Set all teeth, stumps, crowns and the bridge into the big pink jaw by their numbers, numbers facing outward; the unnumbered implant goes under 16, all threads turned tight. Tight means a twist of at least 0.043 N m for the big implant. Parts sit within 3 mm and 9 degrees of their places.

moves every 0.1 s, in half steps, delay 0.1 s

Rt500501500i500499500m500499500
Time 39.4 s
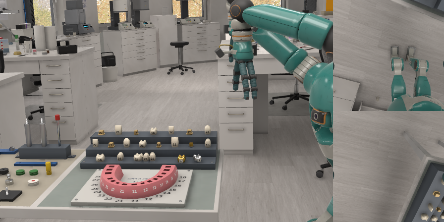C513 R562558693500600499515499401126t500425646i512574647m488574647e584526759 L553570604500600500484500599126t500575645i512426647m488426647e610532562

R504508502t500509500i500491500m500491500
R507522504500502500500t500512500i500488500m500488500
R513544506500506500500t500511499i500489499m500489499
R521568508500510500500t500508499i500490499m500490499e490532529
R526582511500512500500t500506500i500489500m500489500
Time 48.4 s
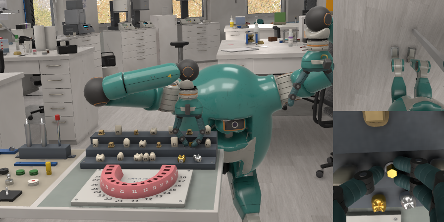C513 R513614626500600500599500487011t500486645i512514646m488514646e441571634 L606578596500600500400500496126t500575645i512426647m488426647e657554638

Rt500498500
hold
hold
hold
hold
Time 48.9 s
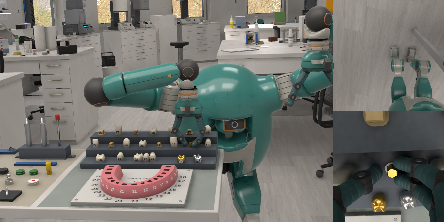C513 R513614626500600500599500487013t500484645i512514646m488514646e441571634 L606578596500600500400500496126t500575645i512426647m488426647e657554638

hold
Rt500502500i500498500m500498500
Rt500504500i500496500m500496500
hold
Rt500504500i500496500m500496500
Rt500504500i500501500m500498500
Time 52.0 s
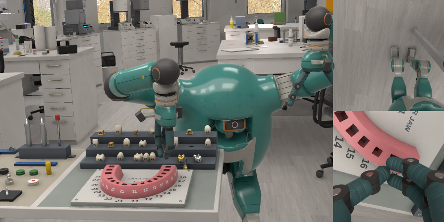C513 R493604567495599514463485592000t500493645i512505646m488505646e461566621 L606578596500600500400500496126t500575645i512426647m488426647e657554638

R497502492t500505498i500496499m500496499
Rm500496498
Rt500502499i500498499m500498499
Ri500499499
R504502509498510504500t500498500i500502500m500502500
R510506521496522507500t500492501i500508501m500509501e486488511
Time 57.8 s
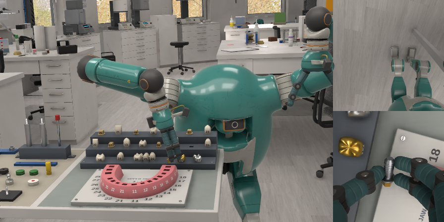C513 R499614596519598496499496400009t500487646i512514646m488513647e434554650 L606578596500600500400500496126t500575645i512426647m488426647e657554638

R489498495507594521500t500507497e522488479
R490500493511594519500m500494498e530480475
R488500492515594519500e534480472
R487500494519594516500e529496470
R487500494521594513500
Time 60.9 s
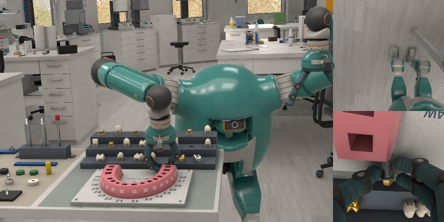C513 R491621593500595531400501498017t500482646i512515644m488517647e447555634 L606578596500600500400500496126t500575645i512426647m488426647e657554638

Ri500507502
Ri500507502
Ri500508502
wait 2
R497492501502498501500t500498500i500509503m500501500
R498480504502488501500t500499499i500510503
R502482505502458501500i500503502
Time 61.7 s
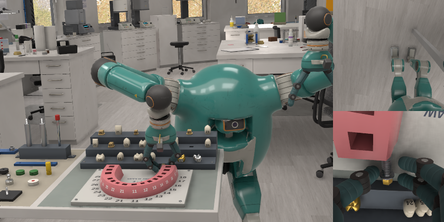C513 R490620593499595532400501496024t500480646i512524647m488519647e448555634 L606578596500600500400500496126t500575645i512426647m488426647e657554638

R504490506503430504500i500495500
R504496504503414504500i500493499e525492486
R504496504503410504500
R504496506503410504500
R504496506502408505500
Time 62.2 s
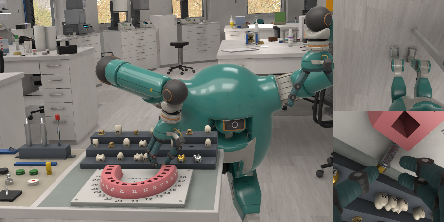C513 R491618594476594524427499432023t500480645i512520647m488519647e452553632 L606578596500600500400500496126t500575645i512426647m488426647e657554638

R504496506500408504500e498488508
R503496508500408504500
R501498507500408504500
R499498506498410504500
R500498509496410503500e461498534
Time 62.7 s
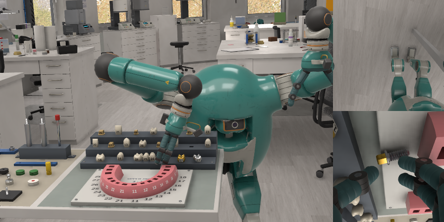C513 R491617596462592494506496400022t500480645i512519646m488519647e448552636 L606578596500600500400500496126t500575645i512426647m488426647e657554638

R499496511496410503500e452500543
R498496508497408501500e444510550
R496498507496408500500e436520560
R496496507496412500500e435524566
R498496508496418498500e441528569
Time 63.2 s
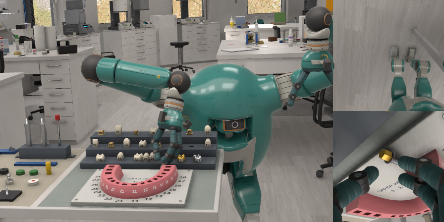C513 R491616597481591462580492441022t500480645i512519646m488519647e433555650 L606578596500600500400500496126t500575645i512426647m488426647e657554638

R499498506496438498500
R498498504498460499500
R499498502500480500500
R500500500500494500500
hold
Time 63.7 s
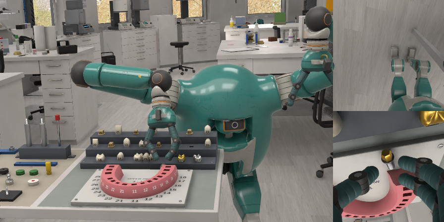C513 R491615598499590455597490479022t500480645i512519646m488519647e426559659 L606578596500600500400500496126t500575645i512426647m488426647e657554638

hold
R498514499500502500500
R497528496497502501500
R499530497
R500524500
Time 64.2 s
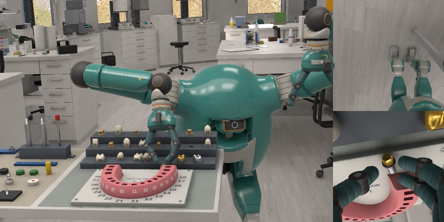C513 R491619598499589454597490478022t500480645i512519646m488519647e426560658 L606578596500600500400500496126t500575645i512426647m488426647e657554638

R500512500
R500504500
hold
hold
Rt500504500i500495500m500494499
hold
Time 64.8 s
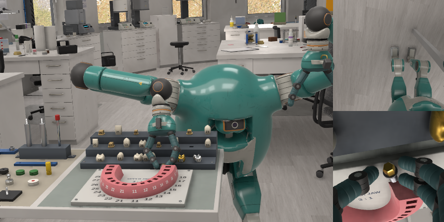C513 R491621598499589454597490478021t500481645i512518647m488518647e426561658 L606578596500600500400500496126t500575645i512426647m488426647e657554638

Rt500504500i500495500m500494500
Rt500504500i500495500m500495500
Rt500504500i500495500m500495500
Rt500504500i500495500m500498500
Rt500501500i500499500
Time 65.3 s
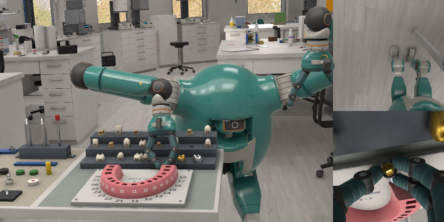C513 R491621598499589454597490478009t500486646i512512647m488512647e426561658 L606578596500600500400500496126t500575645i512426647m488426647e657554638

Rt500504498i500497498m500496498
Rt500506497i500495497m500494497
Ri500495498m500495498
R500492500t500506498
R500476500
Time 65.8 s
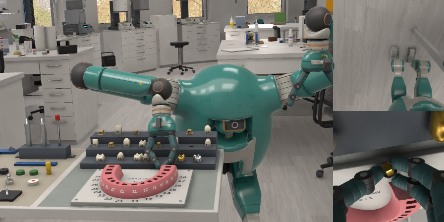C513 R491621598499589454597491478008t500486645i512512646m488511646e426561658 L606578596500600500400500496126t500575645i512426647m488426647e657554638

R500460500i500495498
R500448500
R500446491504506500500
R501450476513518500500
R502460465524538496500e545462451
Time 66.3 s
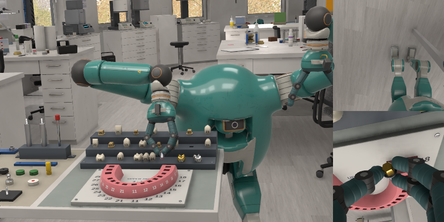C513 R491608596496591459596491472008t500487645i512512646m488511646e428557656 L606578596500600500400500496126t500575645i512426647m488426647e657554638

R501476462538562492500
R500488464545574487500
R499496466547576479500
R497498465541578471500
R495500466535578466500e517510475
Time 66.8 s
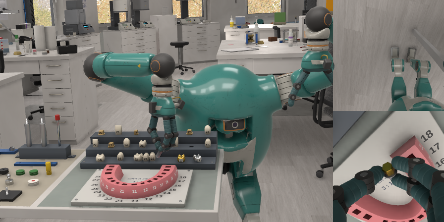C513 R491604587500600502556502417008t500487645i512512646m488511646e442553641 L606578595500600500400500496126t500575645i512426647m488426647e657554638

R494500468529578461500e500514491
R494500468522576455500e481522506
R493502470515578452500e461530523
R492502471508578448500e447530543
R494502477501576449500e439528563
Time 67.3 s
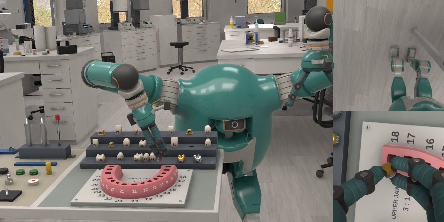C513 R490604578548588504489511401008t500487645i512512646m488511646e435559644 L606578595500600500400500496126t500575645i512426647m488426647e657554638

R495502479492576449500e434528581
R498504481484576452500
R499506484480574456500
R500506482480556468500
R501512476489524486500
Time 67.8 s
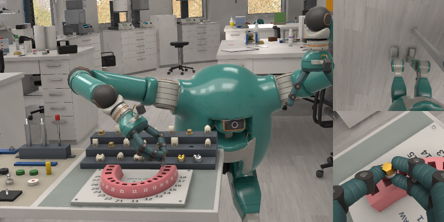C513 R490605571567559454434517426008t500487645i512512646m488511646e421566666 L606578596500600500400500496126t500575645i512426647m488426647e657554638

R501514476
R503508486
hold
hold
R499500502500500500500
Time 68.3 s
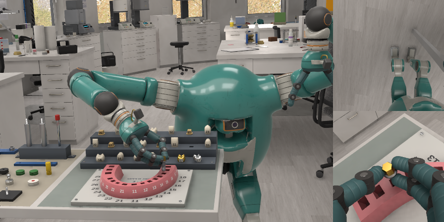C513 R490606568566558452433517428008t500487645i512512646m488511646e422566663 L606578596500600500400500496126t500575645i512426647m488426647e657554638

R500504500504500497500
R500508500508500493500
R502514501508500493500
R500516500
R500518500
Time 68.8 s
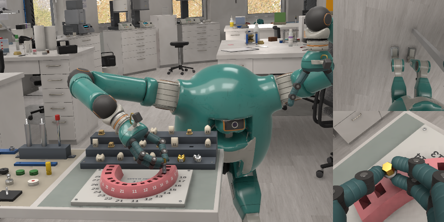C513 R490609568569557455434523429008t500487645i512512646m488511646e422567662 L606578596500600500400500496126t500575645i512426647m488426647e657554638

R499518502502500501500
R499512502
R500506500
Rt500504499i500496499m500497500
hold
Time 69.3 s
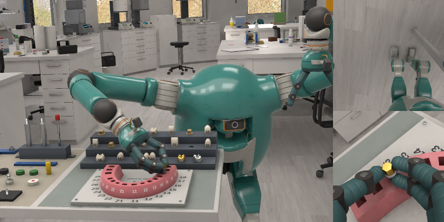C513 R490611568568558455434523429008t500487645i512512646m488511646e422567662 L606578596500600500400500496126t500575645i512426647m488426647e657554638

Rm500497499
Rt500502499i500498499m500499499
Rt500500499i500500499m500500499
Rt500499500i500502500m500502500
Rt500497500i500503500m500503500
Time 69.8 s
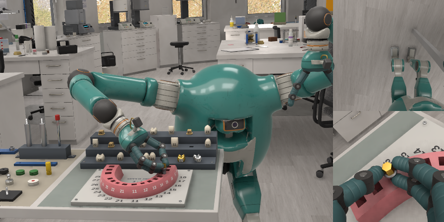C513 R490612568568558455434523429010t500485645i512513646m488511646e422567662 L606578596500600500400500496126t500575645i512426647m488426647e657554638

Rt500496500i500504500m500505500
Rt500495500i500506500m500508501
Rm500509501
Rm500509501
Rm500509501
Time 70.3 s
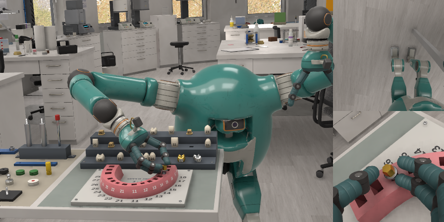C513 R490611568569558455434523429021t500480646i512519647m488517645e422567662 L606578596500600500400500496126t500575645i512426647m488426647e657554638

hold
Rm500508502
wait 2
R499488497500498500500m500507503
R499474497503490504500
R501472494510464516500m500500501
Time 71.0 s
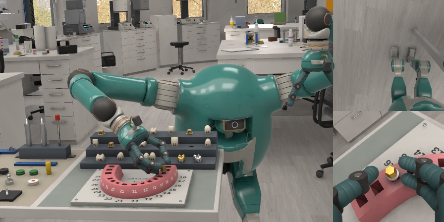C513 R490609568569559458436523427025t500480646i512519647m488525648e422567661 L606578596500600500400500496126t500575645i512426647m488426647e657554638

R502476492514436530500m500496499e555478409
R504480491512422535500m500495499e578474389
R506480492507416539500m500496499
R507484495501414543500
R507484495495414542500
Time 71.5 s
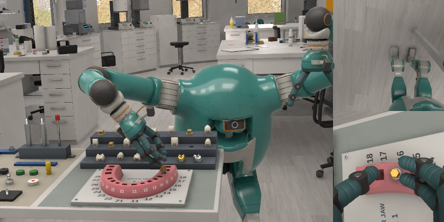C513 R491604568556582510493517402023t500480646i512519647m488520647e444562634 L606578596500600500400500496126t500575645i512426647m488426647e657554638

R506484496486416540500e595476440
R505486498479416537500e573470465
R504484500474416534500e547468486
R504486500470416528500e519472503
R504486500467418521500e494472517
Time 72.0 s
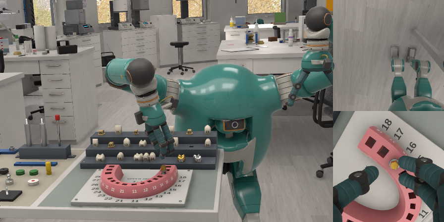C513 R491600567511598518563507423023t500480646i512519647m488520647e460554626 L606578596500600500400500496126t500575645i512426647m488426647e657554638

R504486502468424515500
R502486501474442507500
R502490501483460503500
R502498501493470501500
R501506498498468499500
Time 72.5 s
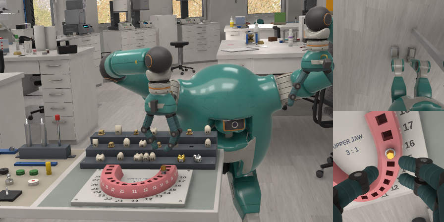C513 R491597567499600499593500463023t500480646i512519647m488520647e455551631 L606578596500600500400500496126t500575645i512426647m488426647e657554638

R501510498500448500500
R501512498502428501500e499506497
R501512498502418501500e499506497
R503512499502414501500e500508496
R500512500502410501500e497510496
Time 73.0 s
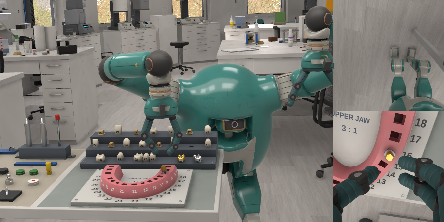C513 R492601567500600499596501528023t500480646i512519647m488520647e454554630 L606578596500600500400500496126t500575645i512426647m488426647e657554638

R501510498502410501500e497512496
R501510498502410501500e497512496
R501510498500410500500e497510496
R501510498500410500500e496510498
R500512500502412501500e497512496
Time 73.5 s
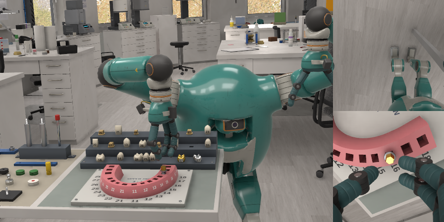C513 R492603566500600499542501591023t500480646i512519647m488520647e453557629 L606578596500600500400500496126t500575645i512426647m488426647e657554638

R501512498501414503500e497512496
R501512498500420500500e497510496
R501510498500440500500
R500508500500462500500
R502504501500482500500
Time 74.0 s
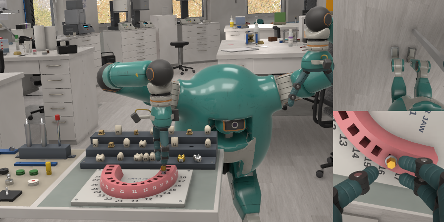C513 R492606566500600499480501598023t500480646i512519647m488520647e453559628 L606578596500600500400500496126t500575645i512426647m488426647e657554638

R500502500500494500500
hold
R500500500
R500502500m500499500
R500510500502502501500t500506498i500496499m500495498
R500520500504504500500t500502500i500497500m500497500
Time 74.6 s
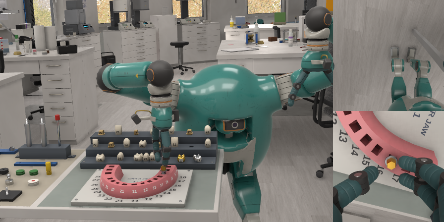C513 R492607566500600499478501597022t500480645i512519647m488519647e453560628 L606578596500600500400500496126t500575645i512426647m488426647e657554638

R502526501t500507498i500495499m500494499
R502524501t500499500i500501500m500501500
Rt500498501i500501501
Ri500501501m500502501
R500500500
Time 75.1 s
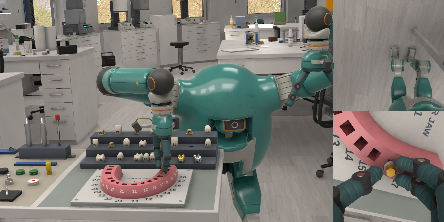C513 R492612566500600501479499598018t500482645i512517647m488517646e452562628 L606578596500600500400500496126t500575645i512426647m488426647e657554638

hold
Rt500504500i500495500m500496500
Rt500505500i500494500m500494500
Rt500505500i500494500m500494500
Rt500505500i500494500m500494500
Rt500505500i500494500m500494500
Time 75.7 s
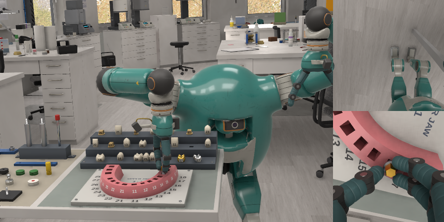C513 R492612566500600501479499598007t500487646i512511647m488511647e452562628 L606578596500600500400500496126t500575645i512426647m488426647e657554638

Rt500505500i500493499m500494500
Rt500502499i500497498m500498499
Rt500505497i500495497m500496497
R501502498500504500500
R499500497500522500500t500506498i500493498m500495498
R498500499498548499500e498492504
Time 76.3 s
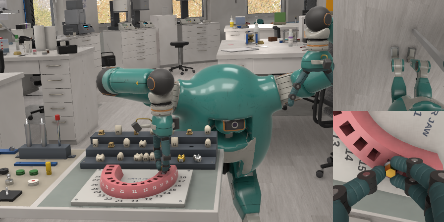C513 R492612566500600501482499598003t500489645i512510647m488509647e452562627 L606578596500600500400500496126t500575645i512426647m488426647e657554638

R498500499497578501500
R498500499499598502500t500505498
R497502501500606500500e501492503
R497502501498610499500t500506497i500493497
R497500501499610502500t500507497i500493497m500494497
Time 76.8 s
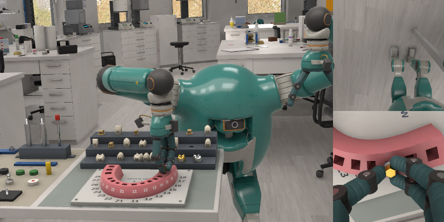C513 R492612566500600501561499580003t500489646i512510648m488509647e452560628 L606578596500600500400500496126t500575645i512426647m488426647e657554638

R496500503499610502500e500490504
R498500504499610502500
R498500504498610499500e499486506
R500500504498610499500
R500500504499610502500
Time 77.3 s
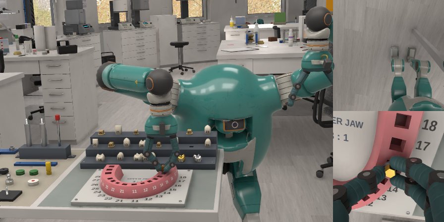C513 R491612567500600500599500487003t500489646i512510647m488509647e452557630 L606578596500600500400500496126t500575645i512426647m488426647e657554638

R501500503499610502500e503490504
R503500504499610502500
R503500504500610500500e504486504
R503500504500610500500
R504500502499610502500
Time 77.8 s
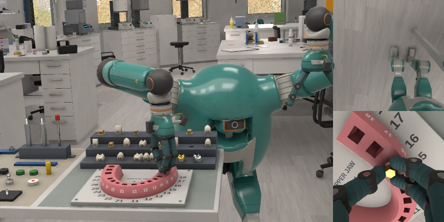C513 R492612567500600501539500408003t500489646i512510647m488509647e453554630 L606578595500600500400500496126t500575645i512426647m488426647e657554638

R504500502499612502500e507486504
R504500500498612499500
R504498500499610502500
R503498499499610502500e511486501
R504498497498610499500
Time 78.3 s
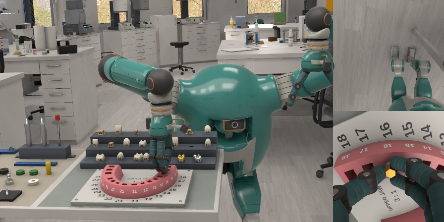C513 R492612567500600501439500421003t500489646i512510647m488509647e455551631 L606578596500600500400500496126t500575645i512426647m488426647e657554638

R504498497498610499500
R502498496499610502500e513484502
R502498496499610502500
R500498496497606501500e503500499
R500498496498586499500
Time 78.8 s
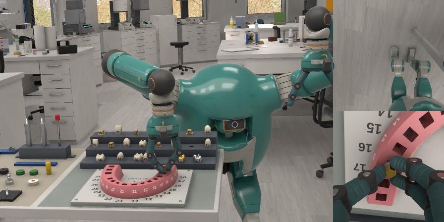C513 R493613567500600501401500513003t500490645i512510647m488509647e457549631 L606578596500600500400500496126t500575645i512426647m488426647e657554638

R499498497500562500500
R499498497500534500500
hold
hold
hold
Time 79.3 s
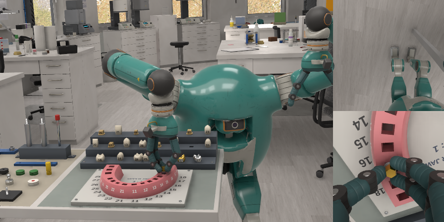C513 R493613567500600501413500550003t500490645i512510647m488509647e457549631 L606578596500600500400500496126t500575645i512426647m488426647e657554638

Rt500503498i500496498m500497498
Rt500498499i500502499m500502499
Rt500494500i500506499m500506499
Rt500493501i500506500m500507500
Ri500505500m500506500
Rt500498500i500502500m500503500
hold
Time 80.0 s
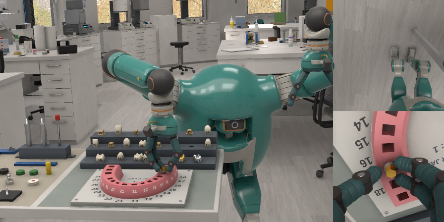C513 R493612566500600501413500550016t500483646i512516647m488516646e457549631 L606578596500600500400500496126t500575645i512426647m488426647e657554638

R500502500500496500500
R501502503500476500500
R501502503500450500500m500499500
R501500503500420500500e493506501
R501500503500396500500
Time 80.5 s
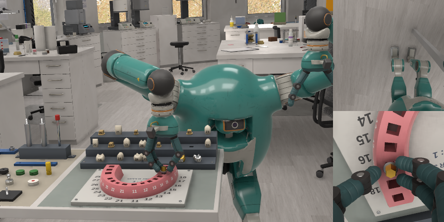C513 R493613567500600500403500525017t500483645i512516647m488516646e456550631 L606578596500600500400500496126t500575645i512426647m488426647e657554638

R501500503500386500500e492510498
R499502502503384499500
R500500500503384499500
R498500499500384500500e495510497
R500500500500384500500
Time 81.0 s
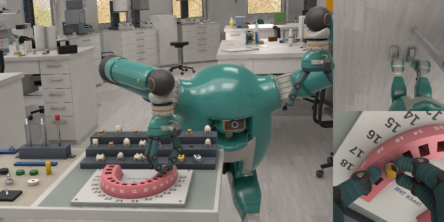C513 R493613567500600501433501426016t500483645i512516647m488516646e454553630 L606578596500600500400500496126t500575645i512426647m488426647e657554638

R500500500500384500500
R499502502503382499500e496510498
R498500499503384499500
R500500500500384500500
R500500500500384500500e496508498
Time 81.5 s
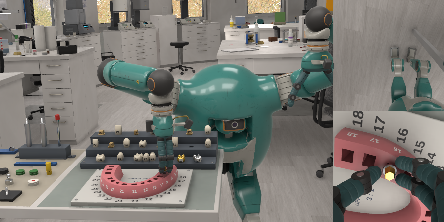C513 R493613567500600500536500407016t500483645i512516647m488516646e453557630 L606578596500600500400500496126t500575645i512426647m488426647e657554638

R498500499501384498500
R500500500501384498500
R498500499500384500500e497510496
R501500498500384500500
R501500498500384500500e500508496
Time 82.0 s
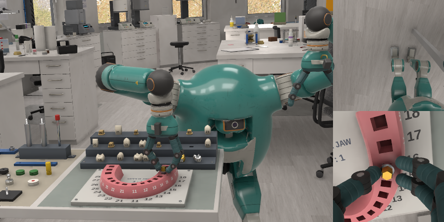C513 R492612567501600500600499490016t500483645i512516647m488516646e452560629 L606578596500600500400500496126t500575645i512426647m488426647e657554638

R501502498502384501500
R501500498500382500500e502504496
R500500500500382500500
R502498501500384500500
R502500501502388501500e499510497
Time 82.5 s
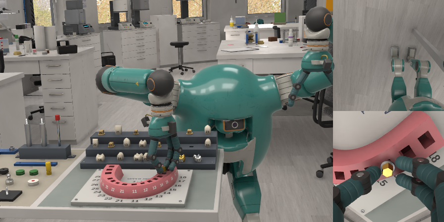C513 R492612567500600500554500584017t500482645i512516647m488516646e451562628 L606578596500600500400500496126t500575645i512426647m488426647e657554638

R501500498500408500500
R500502496500434500500
R500502496500464500500
R501500498
hold
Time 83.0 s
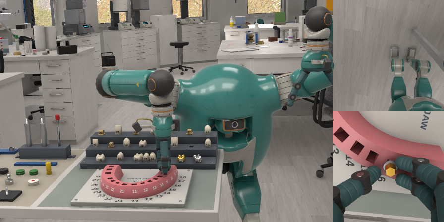C513 R493613566500600500493500600017t500482645i512516647m488516646e452564627 L606578596500600500400500496126t500575645i512426647m488426647e657554638

hold
Rt500505500i500495500m500496500
hold
Rt500505500i500495500m500496500
Rt500505500i500500499m500496500
